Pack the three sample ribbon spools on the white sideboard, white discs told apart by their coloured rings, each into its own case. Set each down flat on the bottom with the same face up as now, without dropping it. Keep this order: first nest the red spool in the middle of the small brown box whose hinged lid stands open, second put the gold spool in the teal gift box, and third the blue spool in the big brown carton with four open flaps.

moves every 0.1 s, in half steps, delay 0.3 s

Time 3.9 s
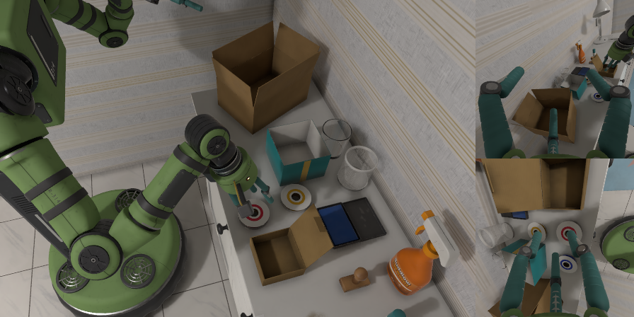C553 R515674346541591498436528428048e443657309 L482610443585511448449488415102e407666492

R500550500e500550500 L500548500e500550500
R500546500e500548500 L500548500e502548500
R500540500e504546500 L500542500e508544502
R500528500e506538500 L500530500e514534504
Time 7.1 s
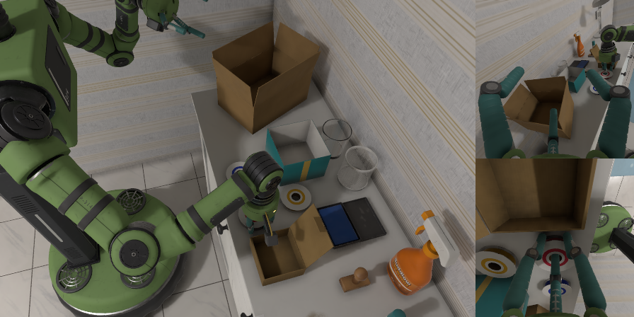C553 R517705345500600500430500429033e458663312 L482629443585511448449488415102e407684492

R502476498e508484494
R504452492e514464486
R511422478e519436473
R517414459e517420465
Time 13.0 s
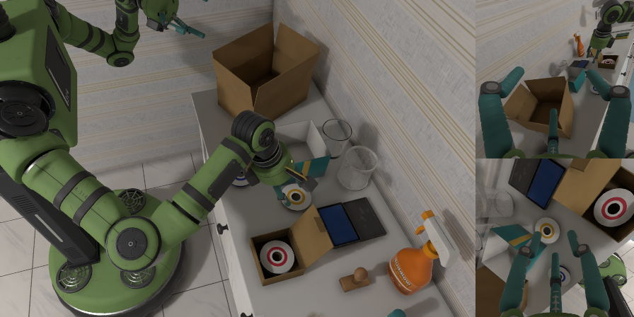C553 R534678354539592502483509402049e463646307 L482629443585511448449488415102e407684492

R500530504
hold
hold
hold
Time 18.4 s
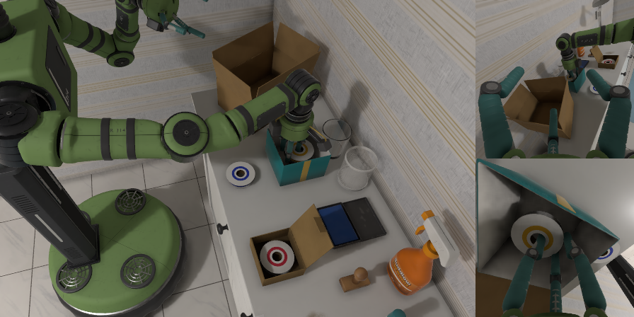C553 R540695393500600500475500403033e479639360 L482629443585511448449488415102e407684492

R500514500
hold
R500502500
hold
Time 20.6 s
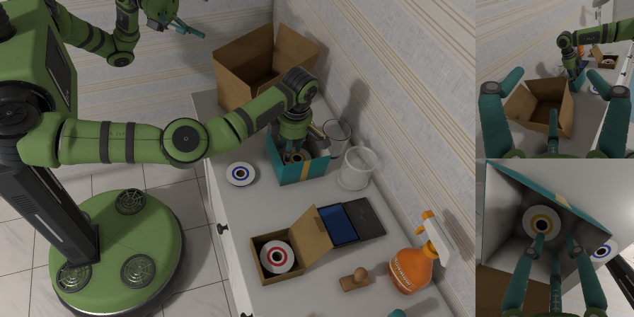C553 R539688392502600501476501403038e479638354 L482629443584511448449488415102e407684492

R437490472501468472500
R435518472501468470500
R435538474499468470500
R431554472497466474504
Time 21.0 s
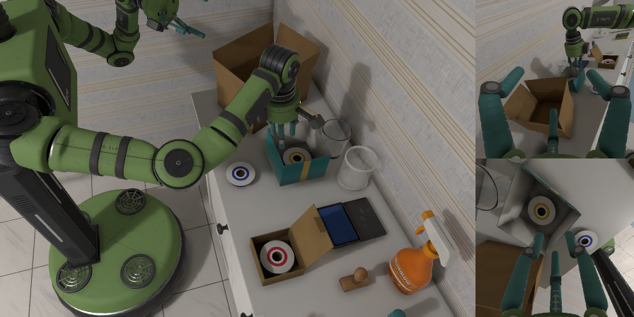C553 R532672389515599503490505401041e478637338 L482629443584511448449488415102e407684492

R425564470493464478500
R419570466491462482503
R415572466488460488500
R421566468488464494500
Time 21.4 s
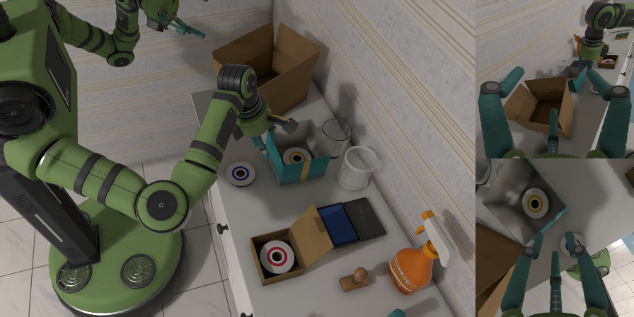C553 R520677384532594507511504401045e472644321 L482629443584511448449488415102e407684492

R437554476488472498500
R457536483492482500500
R480518493496490500500
hold
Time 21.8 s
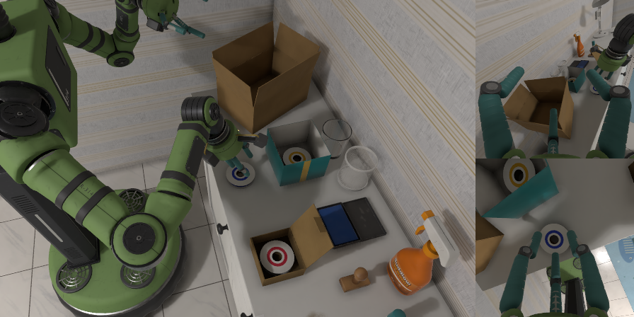C553 R508687379538592509531497405048e462648308 L482629443584511448449488415102e407684492

R498502500
hold
hold
R504506500496500512500
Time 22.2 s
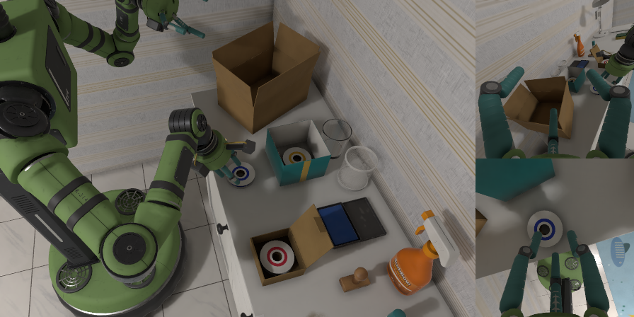C553 R501693376538592510541493409048e459649304 L482629443585511448449488415102e407684492

R506514500493500524500
R508520502491500534500
R508522502491500538500
R506522502489500540500
R506520502491500538500
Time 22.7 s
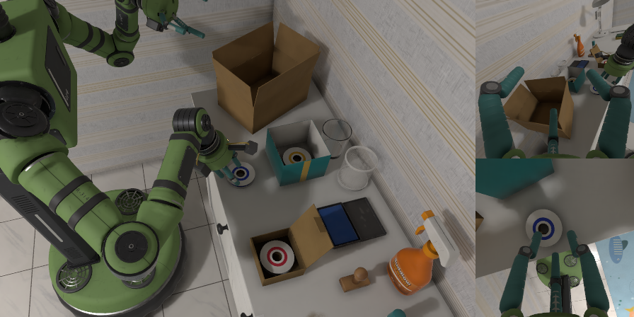C553 R501694376532594508541493409048e461649306 L482629443585511448449488415102e407684492

R504522502493500530500
R504526502495500520500
R502530502
R500530500
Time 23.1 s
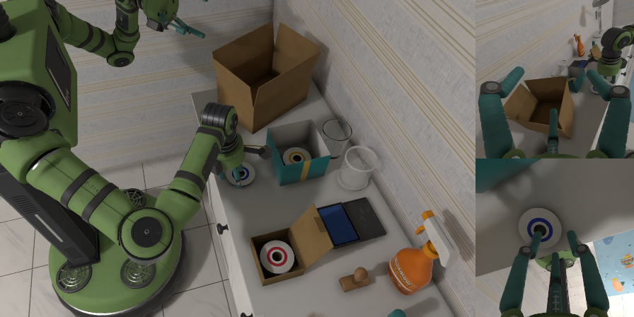C553 R502698376512599503542497409048e466650313 L482629443585511448449488415102e407684492

R500522500
hold
hold
R500500500500500500481
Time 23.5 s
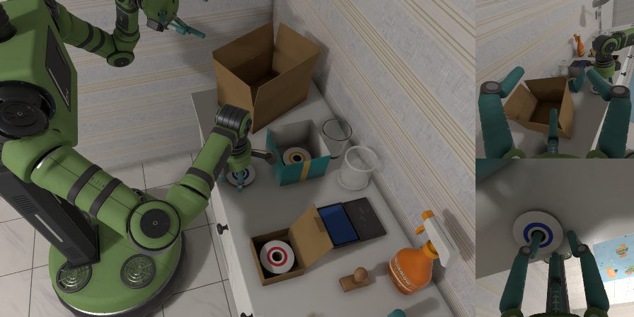C553 R503703377500600500543500410048e467652317 L482629443585511448449488415102e407684492

hold
hold
R500500500
hold
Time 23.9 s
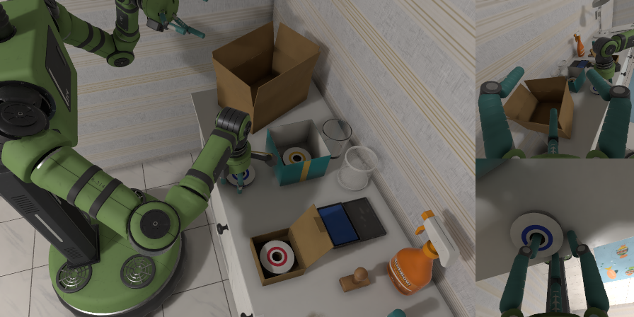C553 R503704377500600500543500410044e467652317 L482629443585511448449488415102e407684492

R500500500500500500495
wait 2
R500472500
R500440500
R500400500
R500378500e520438499
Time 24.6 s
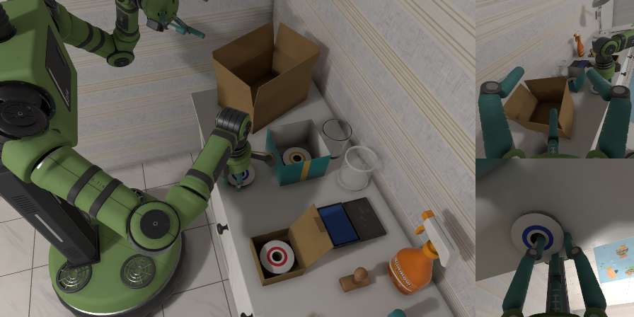C553 R503704377500600500543500410033e467652317 L482629443585511448449488415102e407684492

R500366504500498500500e524414501
R502364512502496500500e524396505
R507368526504492498500e522388513
R511372544504486496500e521390527 Le500500500
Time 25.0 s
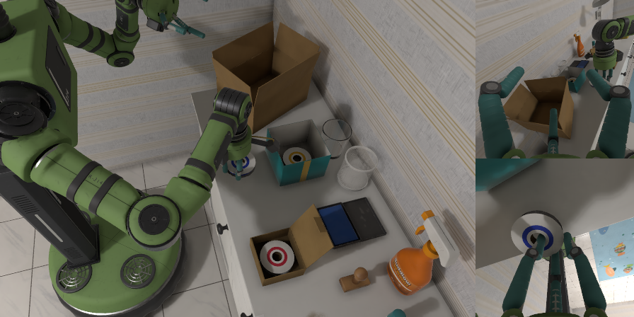C553 R503687377501600500543500410033e469646317 L482629443585511448449488415102e407684492

R518386568506478490500e523408549
R525402589508470486500e524430565
R529428607510464484500e524454577
R531450617511460482500
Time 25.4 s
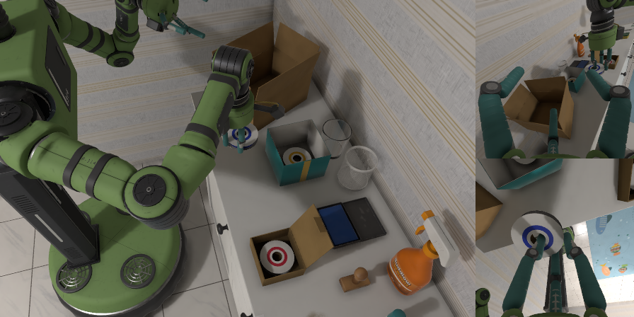C553 R504667380502600502547501412033e473628319 L482629443585511448449488415102e407684492

R532470623509460480500
R532484623509460478500
R534490623509460476500
R534494623509458474500
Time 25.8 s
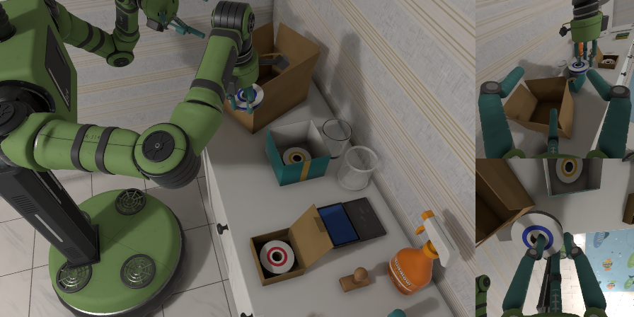C553 R509652400510599509566500425033e477617332 L482629443585511448449488415102e407684492

R534494623507460474500
R534496623505460474500
R534494621503462474500
R531496617503462474500
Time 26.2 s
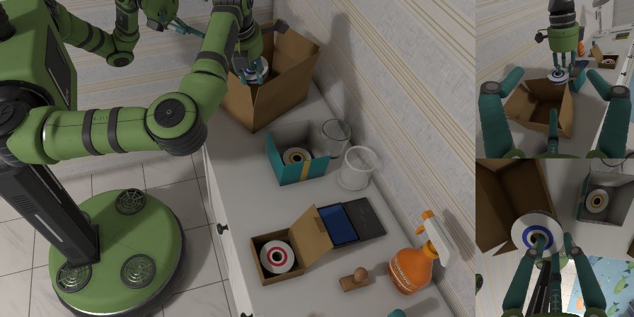C553 R515650422521596517582493443033e480616347 L482629443585511448449488415102e407684492

R527496597503468476500
R520498573501476480500
R513498542502486488500
hold
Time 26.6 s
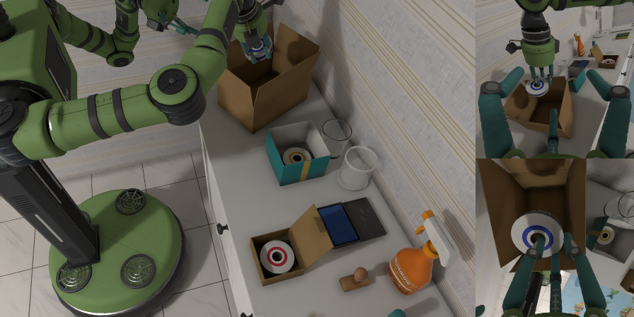C553 R520649441529593524590482461033e479614364 L482629443585511448449488415102e407684492

R502500504
hold
hold
R496518496494500506500
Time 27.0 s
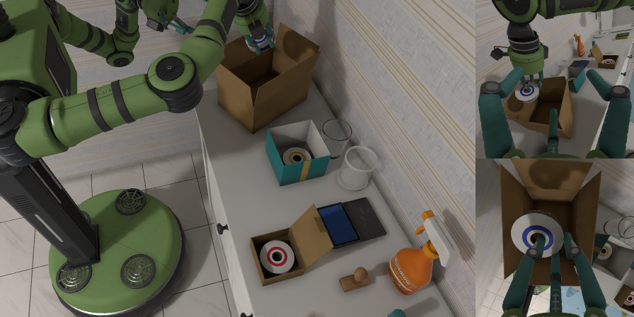C553 R522648450534590528592474471033e477614372 L482629443585511448449488415102e407684492

R490538494488498512500
R482564491481494521500
R478578487477492525500
R476588485473492529500
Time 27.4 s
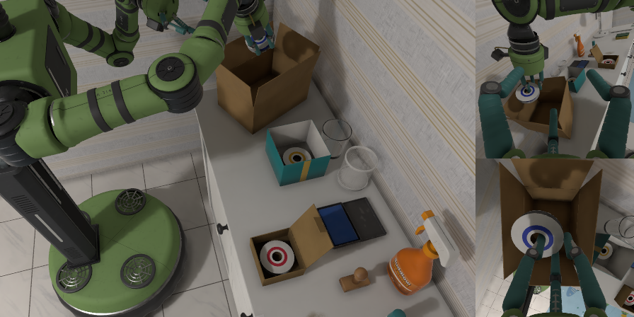C553 R522650450532591527593476471033e477614372 L482629443585511448449488415102e407684492

R476592485473492529500
R478598487475494527500
R480604489479494523500
R486608490486496516500
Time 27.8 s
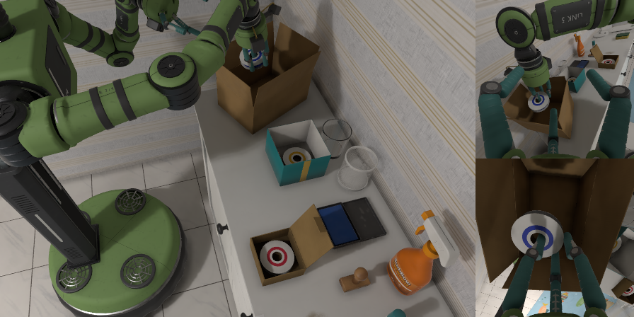C553 R518664448517598514597487478033e475618378 L482629443585511448449488415102e407684492

R492606494492498508500
R498602498
R500598500
R500584500
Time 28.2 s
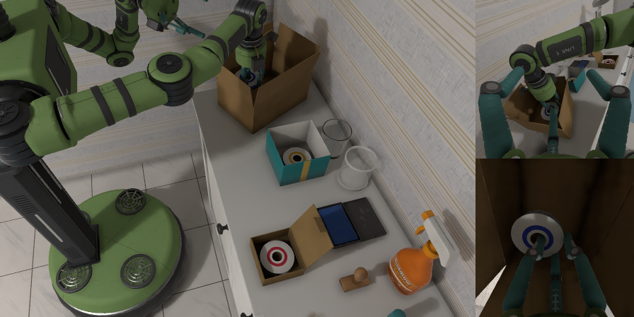C553 R515682446503600503598497483033e471626388 L482629444585511448449488415102e407684492

R500568500
R500548500
R500534500
R500518500
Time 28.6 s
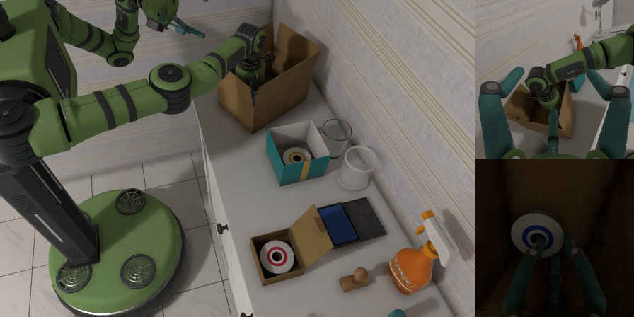C553 R515698446503600502598498483033e469634391 L482629444585511448449488415102e407684492

hold
hold
hold
R500500500
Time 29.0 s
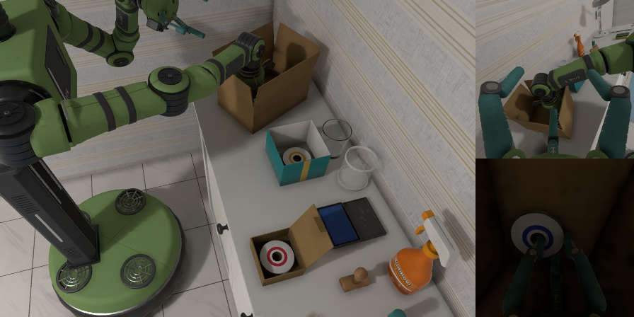C553 R515704446503600502598498483033e468638392 L482629443585511448449488415102e407684492

hold
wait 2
R502500500500500500510
R502500500500500500505
hold
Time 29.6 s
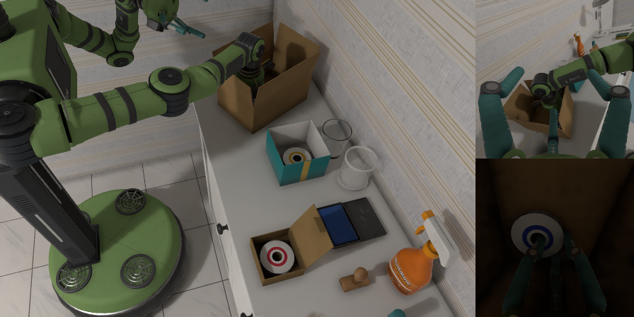C553 R515704446503600502598498483033e468638392 L482629443585511448449488415102e407684492

hold
hold
R500478500
R500452500
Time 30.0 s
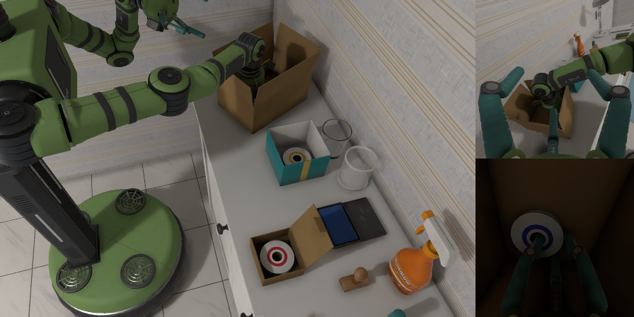C553 R515704446503600502598498483038e467638392 L482629443585511448449488415102e407684492

R500416498
R500390496500500498504
R502372492502502498500
R502366488504504496509
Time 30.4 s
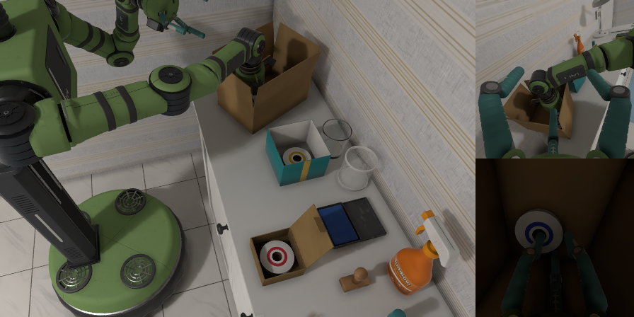C553 R515700446503600502598497483038e468636391 L482629444585511448449488415102e407684492

R501368482504506494500
R503368478506506492511
R505370470508508488500
R507374460512512486519
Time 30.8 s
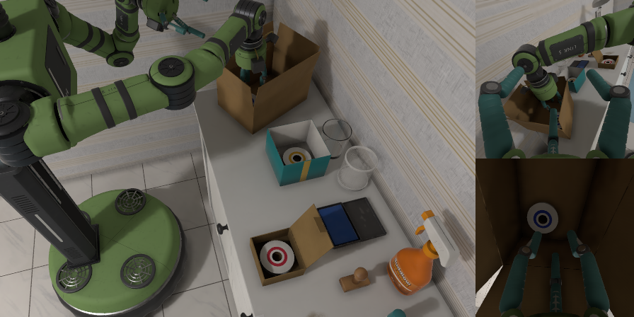C553 R515677444505600504598496481048e472626386 L482629443585511448449488415102e407684492

R510388446515516480500
R514404432519520475524
R516432426523522471500
R514458424525522471515
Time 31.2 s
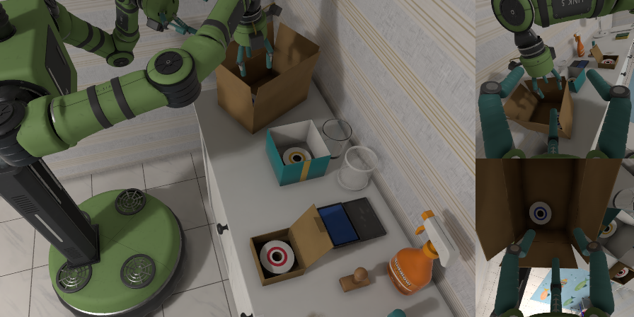C553 R516654439514599509596489475077e476615376 L482629444584511448449488415102e407684492

R510482436521518477500
R509498450518512483500
R505504470510508490500
hold
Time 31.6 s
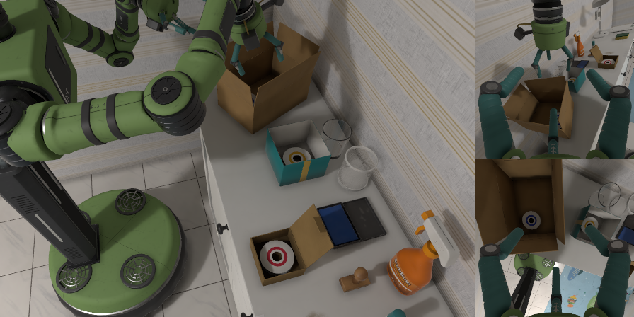C553 R519642426532593519589477460102e479610355 L482629443584511448449488415102e407684492

hold
hold
hold
hold
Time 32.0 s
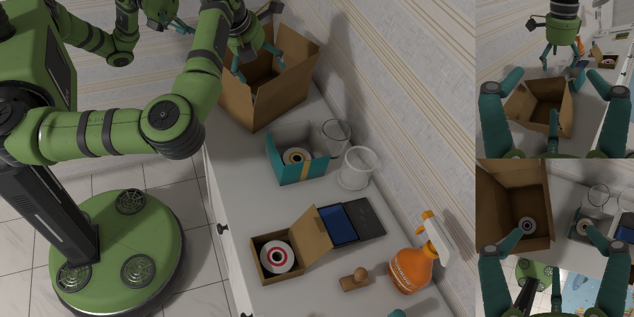C553 R520642421539589523585474455102e479613343 L482629443585511448449488415102e407684492

hold
hold
hold
hold
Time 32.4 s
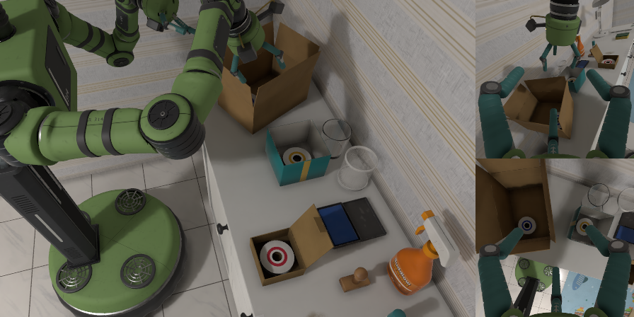C553 R520643421539589523585474455102e479613343 L482629443585511448449488415102e407684492

hold
hold
hold
hold
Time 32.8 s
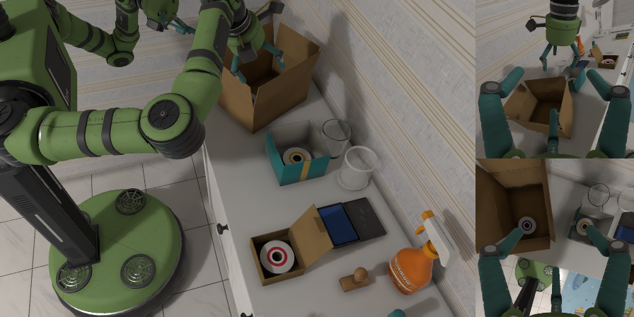C553 R520643421539589523585474455102e479613343 L482629443585511448449488415102e407684492

done
